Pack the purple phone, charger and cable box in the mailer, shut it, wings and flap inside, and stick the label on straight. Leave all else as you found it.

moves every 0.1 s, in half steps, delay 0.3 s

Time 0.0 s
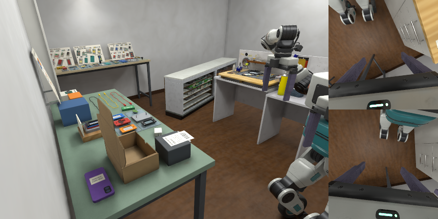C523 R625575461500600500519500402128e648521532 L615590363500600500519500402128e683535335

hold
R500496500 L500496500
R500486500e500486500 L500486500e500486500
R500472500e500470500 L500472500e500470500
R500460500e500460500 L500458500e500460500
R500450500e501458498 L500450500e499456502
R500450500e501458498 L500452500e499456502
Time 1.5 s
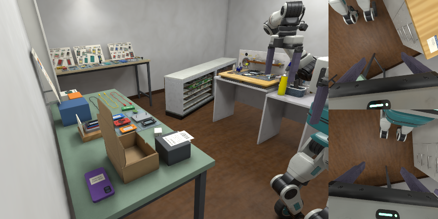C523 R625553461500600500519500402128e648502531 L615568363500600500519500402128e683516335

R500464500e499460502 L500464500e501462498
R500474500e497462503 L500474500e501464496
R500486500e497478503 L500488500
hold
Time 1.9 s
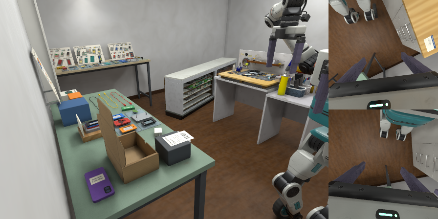C523 R625545461500600500519500402128e648493531 L615559363500600500519500402128e683507335

R500500500 L500500500
hold
hold
hold
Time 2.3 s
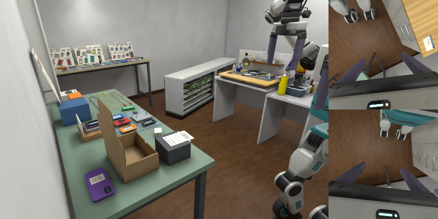C523 R625542461500600500519500402128e647488532 L615557363500600500519500402128e683502335

B503500496
B510500488
B519500477
B528499466
L495502502 B536498456
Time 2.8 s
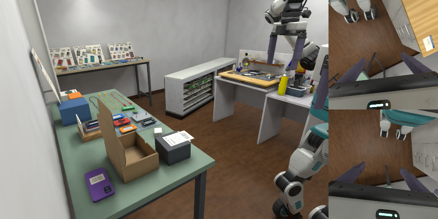C523 R625542461500600500519500402128e647488532 L615556364500600500519500402128e683502335

R497500503 B544498448
B550498440
B555497433
L497500501 B558496428
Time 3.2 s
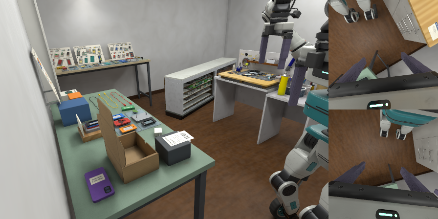C523 R616542469500600500509500400128e644488537 L595556373500600500509500400128e660502337

B561495425
R501500503 B563495423
B564495422
B563496423
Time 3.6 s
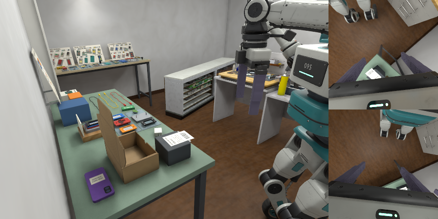C523 R597542487500600500489500401128e639488548 L558557397500600500489500401128e614502349

B560496426
B557496431
B552497436
B546498443
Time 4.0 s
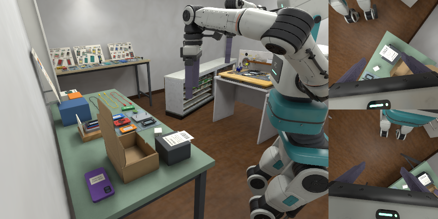C523 R581542513500600500466500406128e637488562 L522557434500600500466500406128e565502375

B540498451
L503498497 B532498461
R501500498 B524499471
L501498496 B515500482
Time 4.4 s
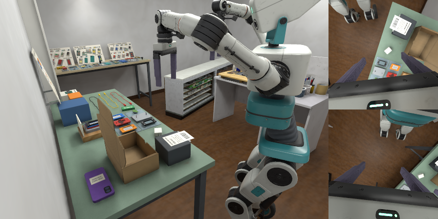C523 R573542537500600500448500415128e637488574 L499557472500600500448500415128e530502404

B506500492
B503500503
L503498497 B505500514
B510501524
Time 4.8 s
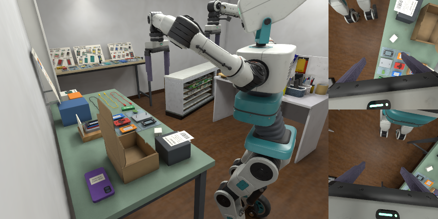C523 R570542549500600500440500420128e638488579 L491557491500600500440500420128e515502421

R494502500 L496502499 B515501534
B519501543
R498500499 B522501551
B525501559
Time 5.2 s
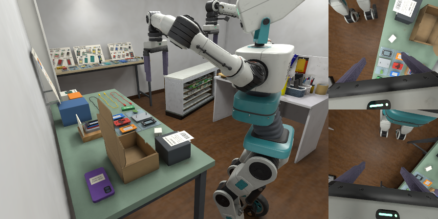C523 R566542548500600500443500418128e632488581 L489556487500600500443500418128e515502418

B528501565
L499502497 B531502570
B532502574
R499500497 B533502578
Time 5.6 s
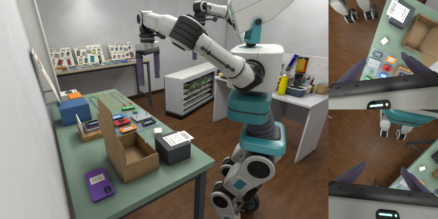C523 R547542543500600500456500410128e607488586 L480556471500600500456500410128e517502407

B533503579
B534503579
B533503577
B532502575
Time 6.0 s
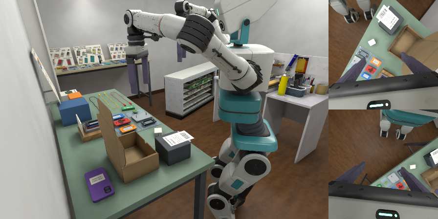C523 R521542530500600500477500403128e570488586 L472557445500600500478500403128e523502391

B530502571
B528502565
B525501559
B522501552
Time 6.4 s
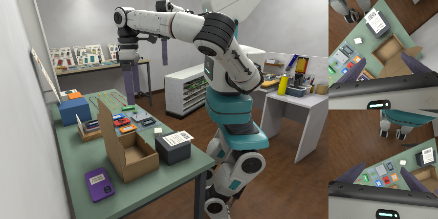C523 R497542511500600500501500400128e532488577 L470557417500600500501500400128e532502376

B518501543
L499498502 B514501534
R501500503 B510500524
B506500514
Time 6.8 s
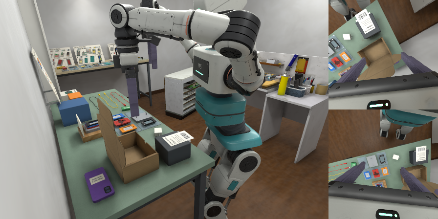C523 R483542493500600500520500402128e504488564 L474557395500600500520500402128e542502367

L499500504
L499500502
hold
hold
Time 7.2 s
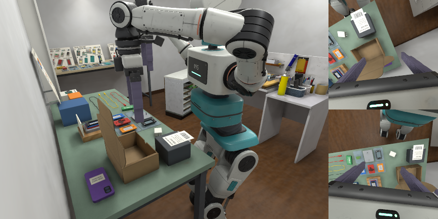C523 R478542484500600500527500404128e494488557 L476556386500600500527500404128e546502363

hold
L496510499500496500470
L497520497502490501500
L503532491504482501500
